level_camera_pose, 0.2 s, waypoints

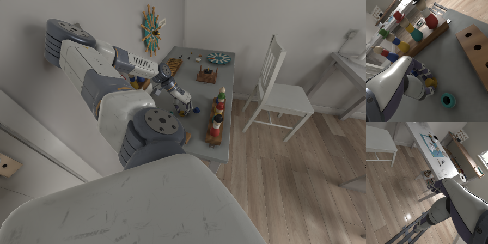R 517 195 174, 0 100 0, 94 0 33, 96, tips 15 -12 123, 21 106 124, 4 106 125, -13 107 122, -28 104 102. L -2 509 527, 0 100 0, -96 0 27, 19, tips 15 -27 125, 24 -60 126, 6 -62 126, -10 -40 66, -21 -39 59. Base. Head 71 48. Camera 1308, 0 75 67, 100 0 0
R629549294500600500594500533096t500500500i500500500m500500500r500500500l500500500 L500627382500600500404500527019t500500500i500500500m500500500r500500500l500500500 B500500500 E500500

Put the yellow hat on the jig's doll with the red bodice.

L500625382500600500404500527001t500491498i500501498m500504498r500500497l500500498
